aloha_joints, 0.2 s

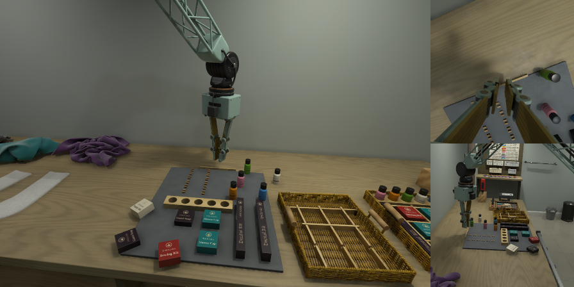R joints 35 49 81 0 50 -5, 778 -516 70, 0 0 -100, -50 -87 0, 14. Torso joints 59. Base. Camera 7 -571 442, 92 9 -39, 10 -99 2
[0.606, 0.857, 1.418, 0.007, 0.866, -0.090, 0.08, 0.059, 0.000, 0.000, 0.000]

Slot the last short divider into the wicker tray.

[0.610, 0.857, 1.418, 0.006, 0.866, 0.063, 0.08, 0.059, 0.000, 0.000, 0.000]
